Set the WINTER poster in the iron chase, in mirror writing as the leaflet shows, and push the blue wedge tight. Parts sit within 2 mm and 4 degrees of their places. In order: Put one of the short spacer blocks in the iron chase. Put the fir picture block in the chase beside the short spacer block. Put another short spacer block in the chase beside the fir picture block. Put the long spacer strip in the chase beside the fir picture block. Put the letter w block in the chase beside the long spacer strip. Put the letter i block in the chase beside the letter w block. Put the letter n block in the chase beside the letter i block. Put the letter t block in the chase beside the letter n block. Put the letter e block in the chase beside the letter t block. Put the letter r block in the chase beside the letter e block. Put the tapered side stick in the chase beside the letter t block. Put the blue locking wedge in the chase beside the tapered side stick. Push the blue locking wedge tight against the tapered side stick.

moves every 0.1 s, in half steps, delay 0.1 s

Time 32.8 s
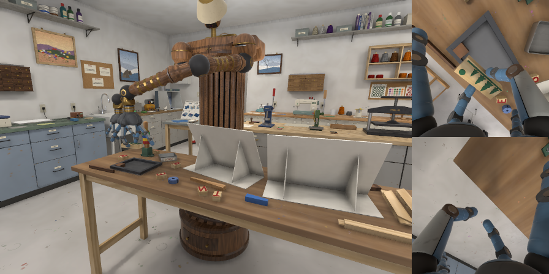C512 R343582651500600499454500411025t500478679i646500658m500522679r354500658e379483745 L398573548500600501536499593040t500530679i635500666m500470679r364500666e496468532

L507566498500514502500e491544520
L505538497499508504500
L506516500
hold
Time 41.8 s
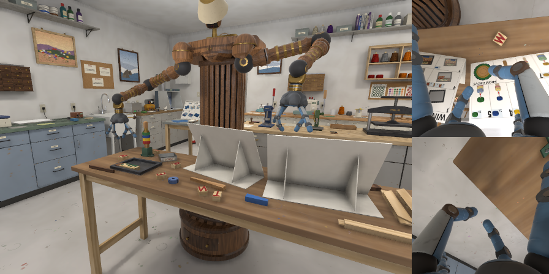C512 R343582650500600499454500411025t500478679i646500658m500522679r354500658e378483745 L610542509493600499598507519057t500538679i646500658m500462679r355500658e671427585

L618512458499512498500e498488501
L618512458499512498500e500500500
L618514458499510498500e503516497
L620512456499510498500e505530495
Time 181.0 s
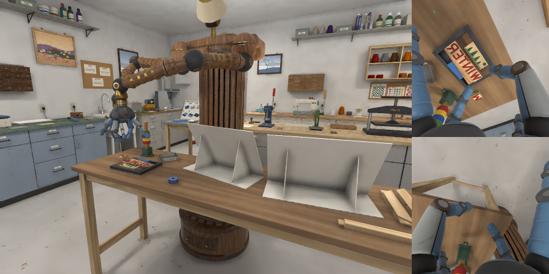C512 R342582651500600500586500551058t500461679i647500657m500539679r354500657e360437723 L390561543500600499473499404059t500540679i646500657m500461679r354500657e490460536

L507532537498506501500t500487500m500513500
L509536539498508501500t500487499m500513499
L509536539498508501500t500487499m500513499
L507536537497506503500t500497499i498500502m500505498r501500502
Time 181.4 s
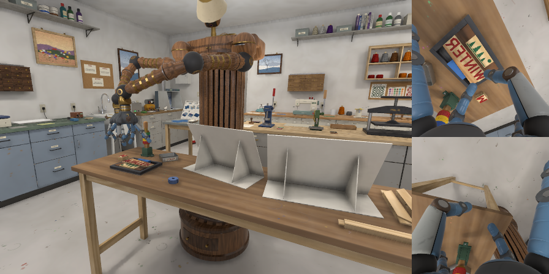C512 R342582651500600500586500551058t500461679i647500657m500539679r354500657e360437723 L391570552499600498468497405025t500522679i646500657m500477680r354500657e489463538

L509536537497506503500t500498499i495500504m500504498r503500503
L509536537496508501500t500497500i500500499m500504500r500500501e487516519
L507536539496508501500t500498500i499500500m500502500r501500501e484516523
L509536539498508501500i498500501r503500503e484520521
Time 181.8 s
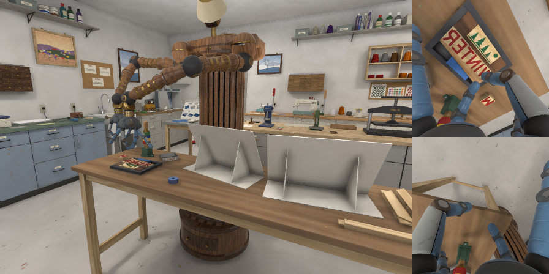C512 R343582651500600500586500551058t500461679i647500657m500539679r354500657e360437723 L392579560498600495463495407011t500515678i643500660m500485678r356500659e487466540

L509536537498506501500t500501500i502500499m500499500r499500499e489522520
L507534537498506501500t500499500i500500501m500502500r501500501e488522522
L509536537498508501500i498500502r501500501e486522523
L508532533497506503500i495500504m500502499r501500501
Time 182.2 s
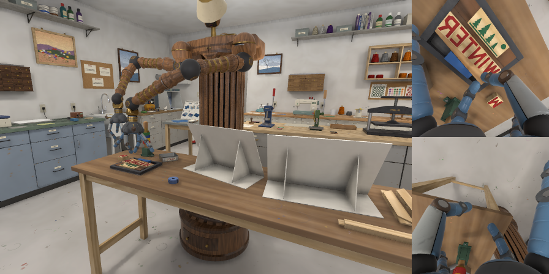C512 R342582651500600500586500551058t500461679i647500657m500539679r354500657e360437723 L393587569497600493458493409009t500514678i645500658m500486678r357500660e485470544

L505522528498504501500i502500498m501500500r497500497
L504512516t500499500i501500499m500501500r499500499
Lt500499501i505500496m500500502r497500497
Lt500499500i501500499m500501500r498500498
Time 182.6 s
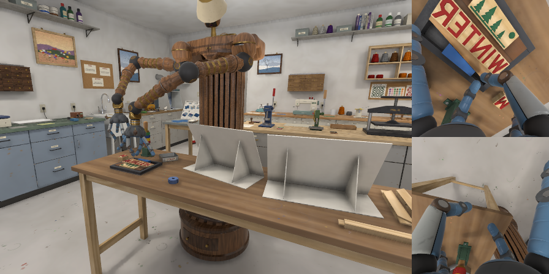C512 R342582651500600500586500551058t500461679i647500657m500539679r354500657e360437723 L394593574496600492455491411006t500513678i643500660m500487678r357500660e483473547

Lt500501500i502500498m500499500r496500496
L504498501t500501500r495500496
L504506501500502502500m500499501
L504516499
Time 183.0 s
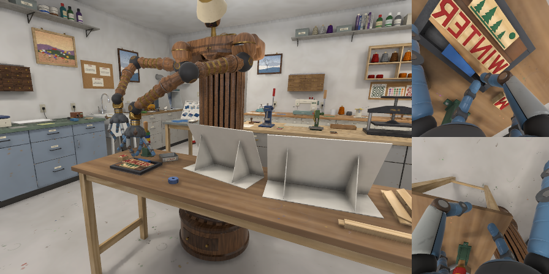C512 R343582651500600500586500551058t500461679i647500657m500539679r354500657e360437723 L394593574496600492455491411006t500513679i645500658m500487678r358500661e483473547

L506520500t500499500r499500499
L504520499
L504516499
L506510500500502502500
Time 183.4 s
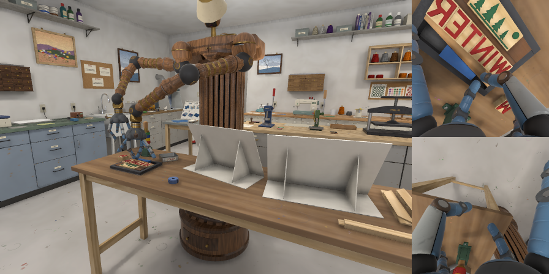C512 R342582651500600500586500551058t500461679i647500657m500539679r354500657e360437723 L394597574495600492454490412006t500513679i646500657m500487679r354500657e483476548

L506504500500512502500
L506504500500522500500e497500503
L506504500500524500500t500501501
L506502500500524500500t500502501
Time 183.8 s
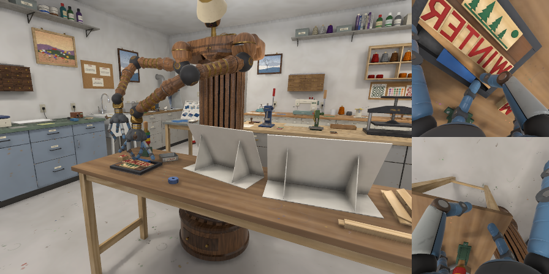C512 R343582651500600500586500551058t500461679i647500657m500539679r354500657e360437723 L394599573494599492447490416005t500511678i646500657m500487679r354500657e484476547

L506502500500522498500
L506502500500518498500t500503502
L506502500500516500500t500504502
L506502500500514500500m503500499
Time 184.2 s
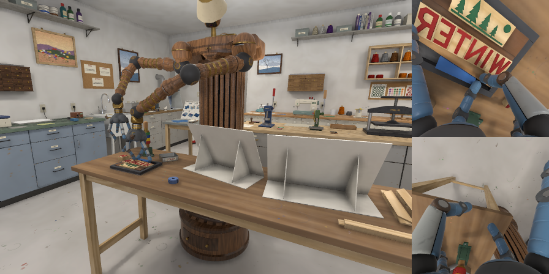C512 R342582651500600500586500551058t500461679i647500657m500539679r354500657e360437723 L395599573493599493434490425004t500511678i646500657m498487679r354500657e484476546

L506502500500512500500t500504502
L504502499500510500500m505499500
L504504499t500504502
Lm506498502
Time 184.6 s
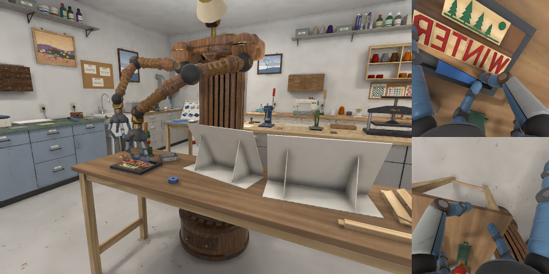C512 R343582651500600500586500551058t500461679i647500657m500539679r354500657e360437723 L395598573492599493427490432003t500512678i646500657m497489677r354500657e485476545

hold
Lt500504502m507497502
hold
L505504497500504500500m507496502
L507504498500508500500m500499500
